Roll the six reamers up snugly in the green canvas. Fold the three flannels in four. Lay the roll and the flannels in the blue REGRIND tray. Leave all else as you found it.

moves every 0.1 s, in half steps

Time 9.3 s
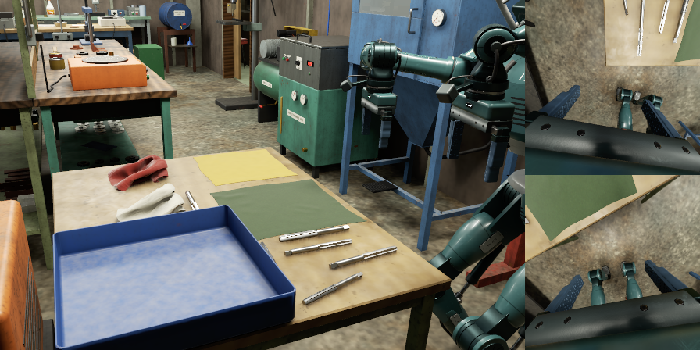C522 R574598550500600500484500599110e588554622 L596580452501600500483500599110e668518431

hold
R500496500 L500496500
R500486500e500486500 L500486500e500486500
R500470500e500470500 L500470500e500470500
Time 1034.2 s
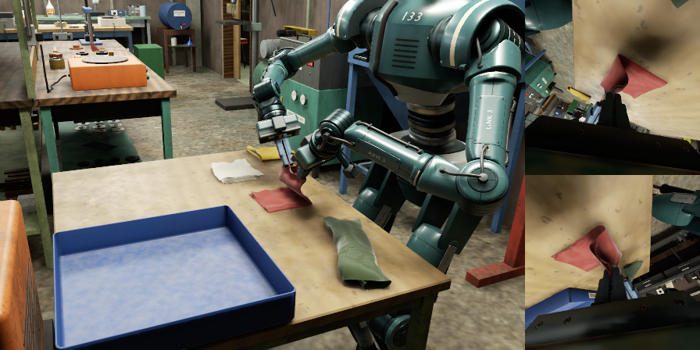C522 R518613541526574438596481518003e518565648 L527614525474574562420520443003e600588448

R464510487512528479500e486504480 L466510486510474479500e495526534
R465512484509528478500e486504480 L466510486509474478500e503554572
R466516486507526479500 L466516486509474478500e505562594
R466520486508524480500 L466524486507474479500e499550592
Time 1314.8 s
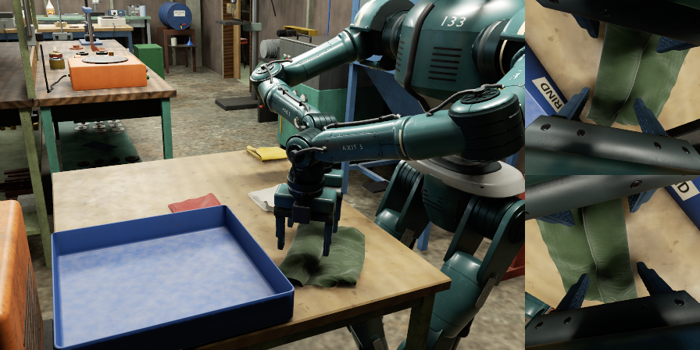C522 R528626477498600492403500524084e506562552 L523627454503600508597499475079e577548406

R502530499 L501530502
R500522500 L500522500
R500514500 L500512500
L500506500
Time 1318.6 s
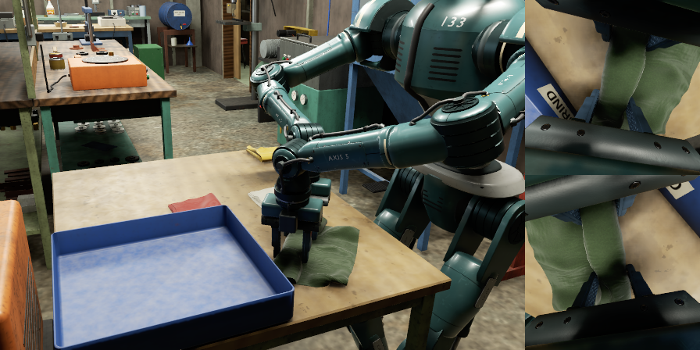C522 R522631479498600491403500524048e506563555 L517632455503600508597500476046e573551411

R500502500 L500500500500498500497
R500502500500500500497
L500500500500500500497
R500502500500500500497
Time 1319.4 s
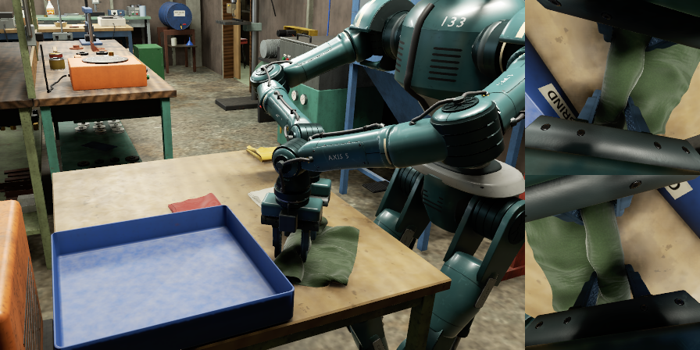C522 R522631479497600491403499525046e506563555 L517631455502600508597500476041e573551411

hold
hold
hold
hold
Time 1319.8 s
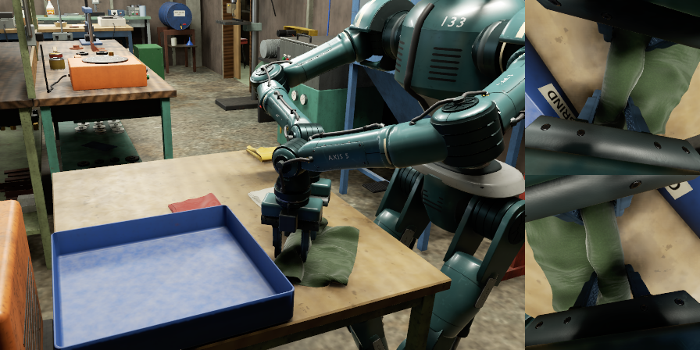C522 R522631479497600491403499525045e506563555 L517631455502600508597500476041e573551411

hold
hold
hold
hold
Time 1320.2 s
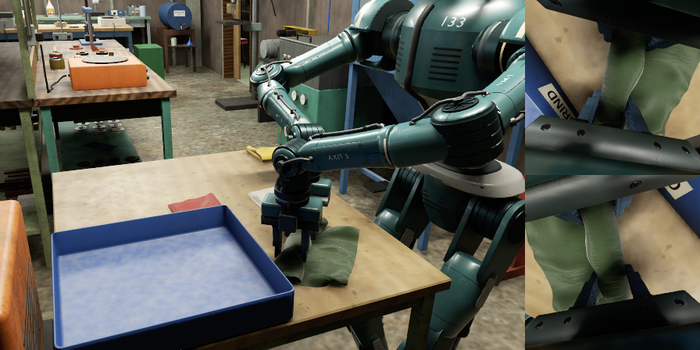C522 R522631479497600491403499525045e506563554 L517631455502600508597500476041e573551411

hold
hold
R502502499500498500497
hold
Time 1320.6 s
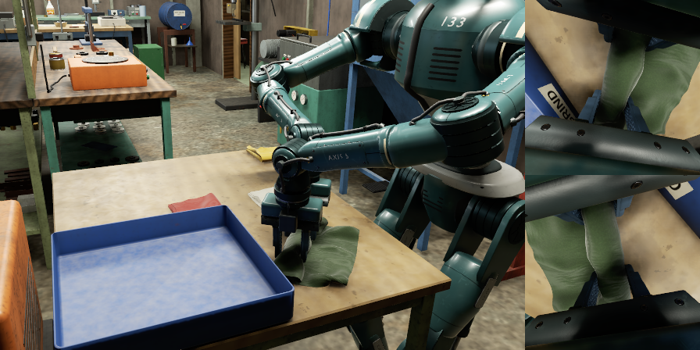C522 R522631479497600491403500524045e506563554 L517631455503600508597499476040e573551411

R500500500500500500500 L500502500500500500497
hold
R500502500500500500497 L500500500500500500497
hold
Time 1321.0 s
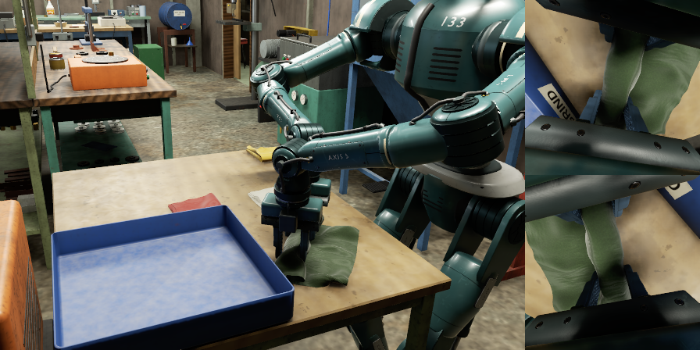C522 R522631479497600491403499525042e506563555 L517631455503600508597499476038e573551411

R502502499500500500497
R502502499500500500495 L500502500501500502495
hold
R500502500500498500495
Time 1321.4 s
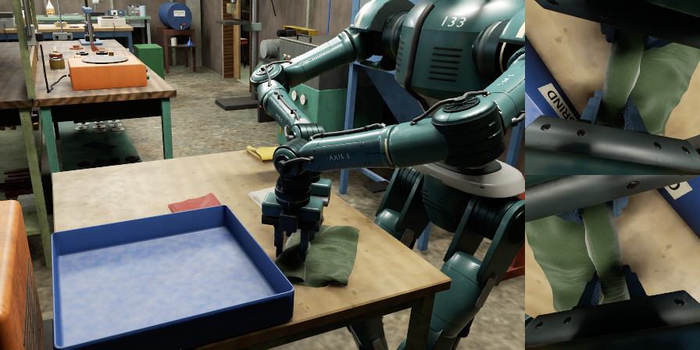C522 R522631479497600491403499525038e506563554 L517631455502600508597500476036e573551411

L498502501
R498504501499498498495 L496504502500500500495
hold
R498506501 L495504503
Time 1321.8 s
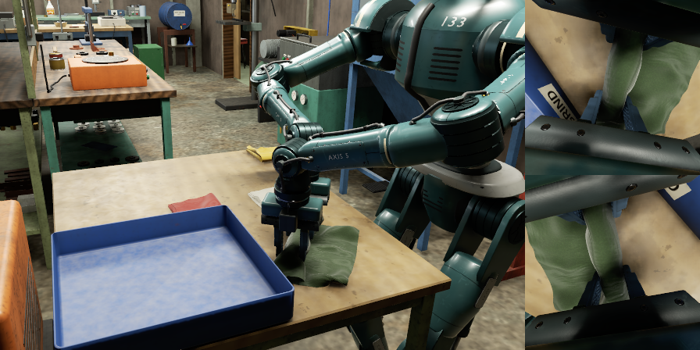C522 R522631479498600491403500525037e506563555 L517631455503600508597499476036e573551411

R498506501502498499505
hold
R498506501
hold
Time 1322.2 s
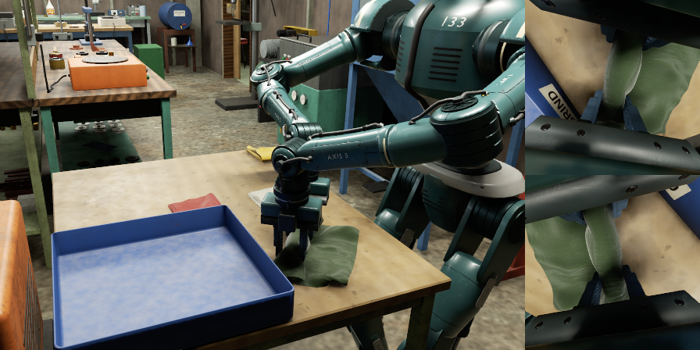C522 R521631479498600491403501524037e506563555 L517631455503600508597499476036e573551411

hold
hold
hold
R504506498501498506537 L501504502503500505538
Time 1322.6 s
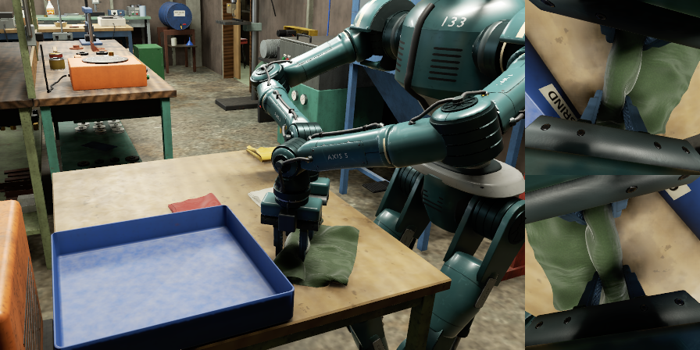C522 R521631479498600491403500525037e506563555 L517631455502600508597500476037e573551411

R508506498502498508500 L506504499504500509500e512496485
R513504496503500510500 L512504496504500512500
R513500496502500513500 L514500497504500512500
R513502498503500510500 L513500498503500510500
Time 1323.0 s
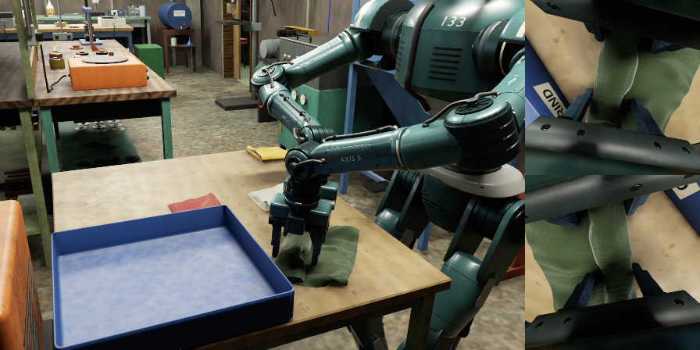C522 R524632478490599493403492524073e506563552 L519632455495599511597508476073e576551407

R508502498502500508500 L508500498502500508500
R504502498503500505500 L503502501503500505500
R502504499502500504500 L500502500502500504500
R500506500502500504500 L500502500502500504500
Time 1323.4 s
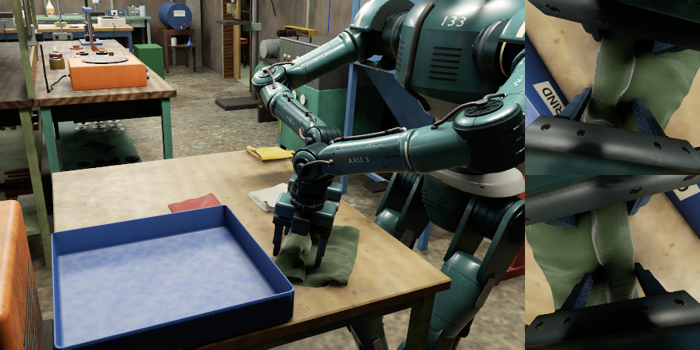C522 R525631478487599494404489524073e507563550 L520632455491599512596512476074e579551405

hold
L500504500501500502500
R501506502501500502500
hold
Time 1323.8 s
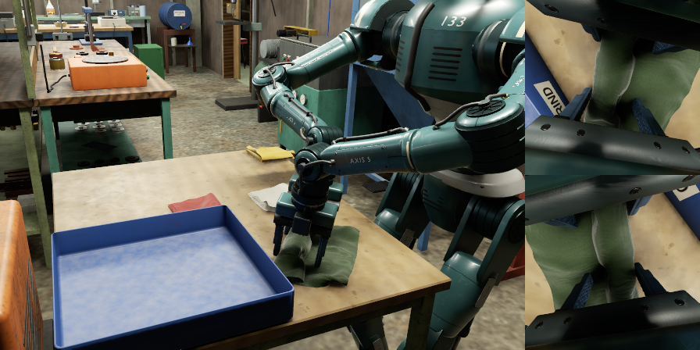C522 R525631478486599495404488524073e507563549 L520632455490599512596513476074e579551405

hold
R501506502501500506496 L502502499502500504496
R503504501503500510500 L504500498502500508500
R503502501504500512496 L505500497504500512496
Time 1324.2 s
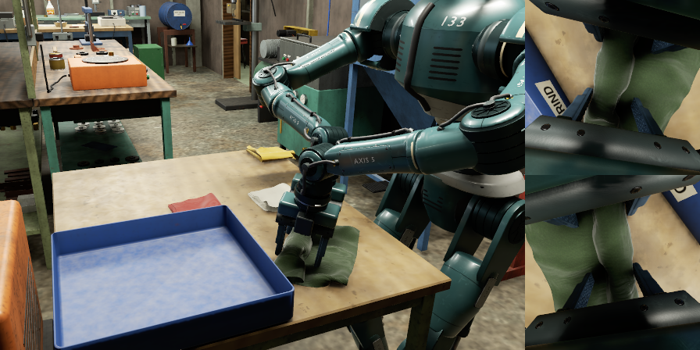C522 R525631478482598495404484524066e507563548 L520631455486598513596517476069e581551404

R504502500503500514500 L503500496504500512496
R504502498503500514497 L503500496504500512500
R504502498504500512490 L504498498503500510497
L504500498
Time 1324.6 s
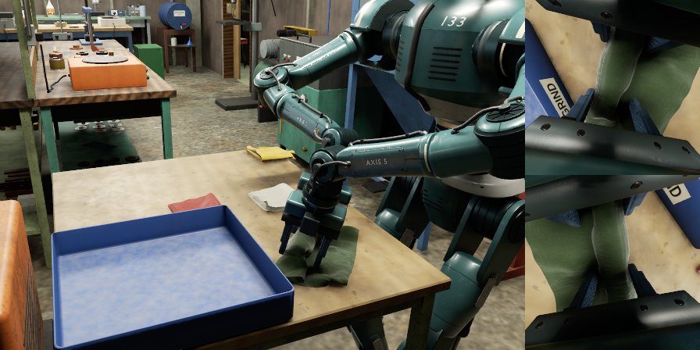C522 R526630478475597497406476524056e508563545 L521631454479597514594524476063e584551401

R500504500502500504509
hold
R500504500500500500500
R501506502
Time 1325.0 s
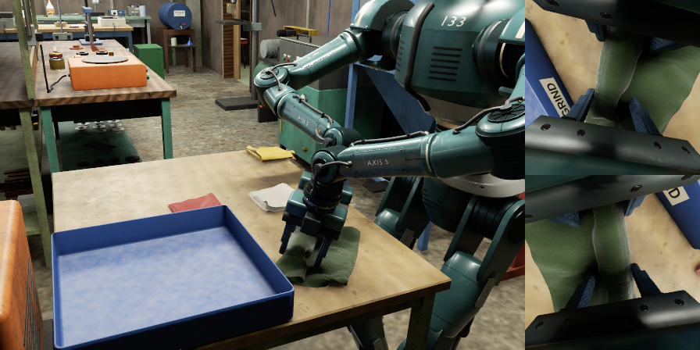C522 R526630477474597497406475523064e508563544 L521631454479597515594524476063e585551401

L500502500501500502503
hold
hold
hold
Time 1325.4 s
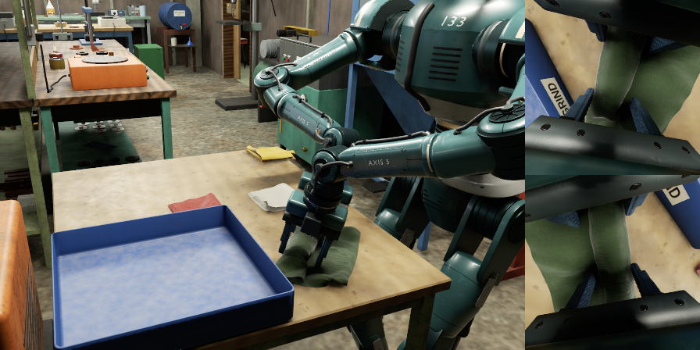C522 R526630477474597497406476523064e508563545 L521631454478596515594525476065e585551400

hold
hold
hold
R501504502503500505496 L501502497500500504496
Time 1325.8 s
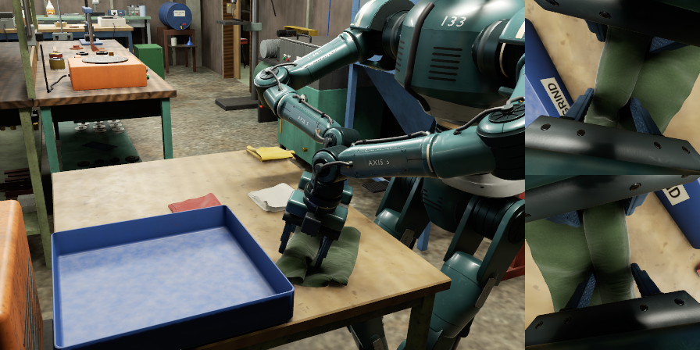C522 R526630477474597497406475524063e508563545 L521631454478596515594525476064e585551400

R503502501504500512500 L503500496503498510500
R502500499506500517497 L504498498504498516496
R503500501507500519500 L504496498505500518500
R502500499505500518500 L504496498504500516500
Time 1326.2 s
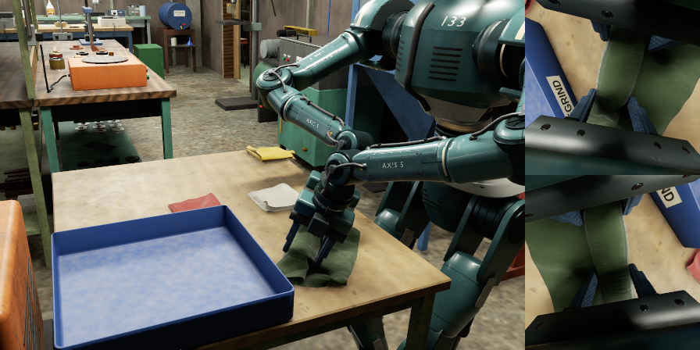C522 R527629477465594500409466523057e509563540 L522630454469594516591534477057e590552398

R502500499503500514500 L504496498504500513500
R500502500502500508500 L502498499502500508500
hold
R498504501
hold
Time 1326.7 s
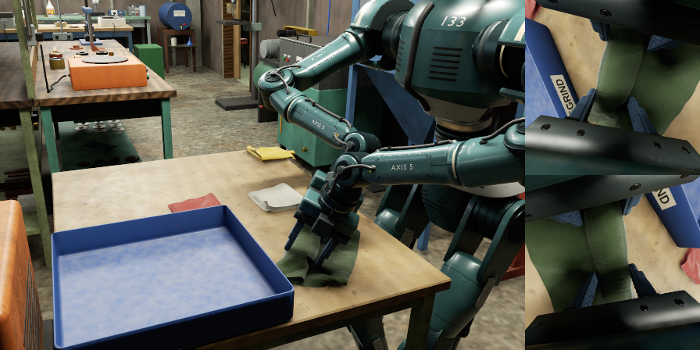C522 R528629477459591501411460522056e510563538 L523629454463591518589540478057e593553396

R500504500501500502496 L499500498501500502496
R500502500502500508500 L502500499502500508500
R503502501504500513496 L504498498504500513496
R506498499505500520496 L506496499506502517496
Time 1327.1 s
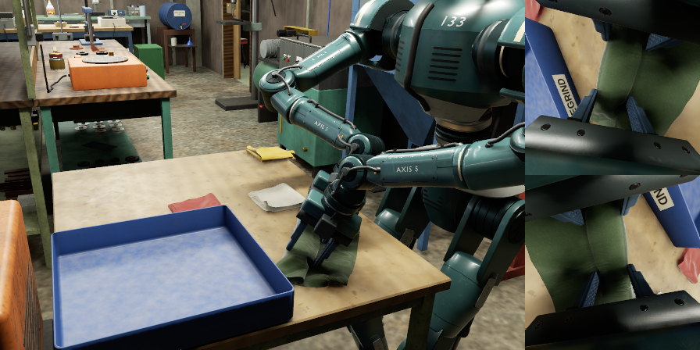C522 R528629477454589502413455521051e511563535 L523629454458589519587545479053e596554395

R505498497506502521500 L505494497505502520500
R505498497506502521500 L506494499505500520500
R504498498505500518500 L506496499506500517500
R502500499e507496483 L504500498504500512500
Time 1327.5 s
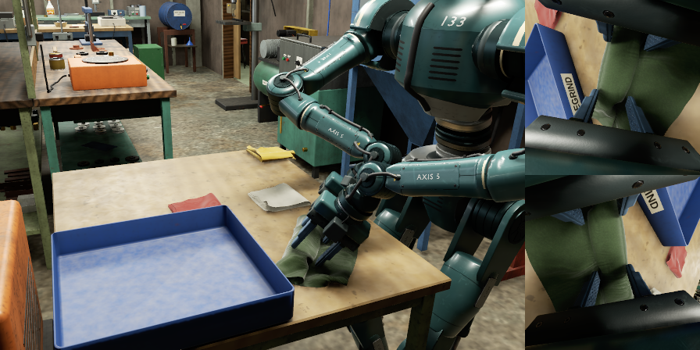C522 R529628477443582506420443520048e515564529 L524628453448583522580556480049e603556393

hold
R500502500500500500500
hold
hold
R503498501 L502496499
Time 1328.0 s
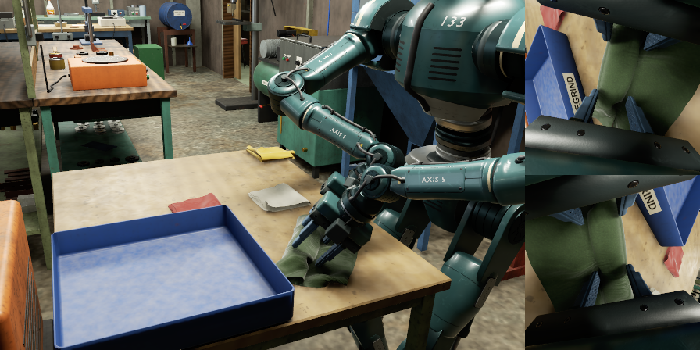C522 R529628477441580506422441520048e515563528 L524628453445580523578559480049e605557393

R504494500 L504492498
R505488497 L506488499
R507486496 L508484498e502484495
R508486498e500490491 L508486498
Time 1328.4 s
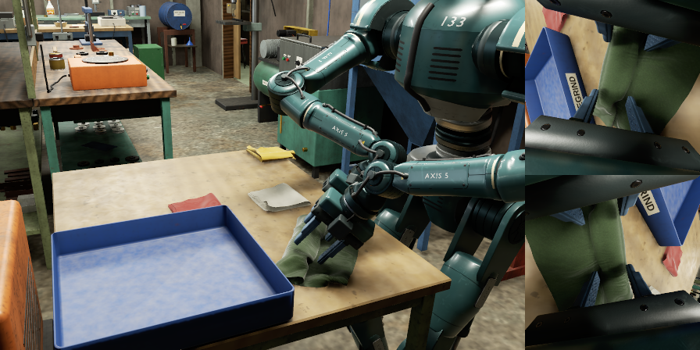C522 R531626476441580506422441520048e516563527 L526625453445580523578559480049e605555392

R506490499e499486489 L505490497
Re498488492
R500498500
hold
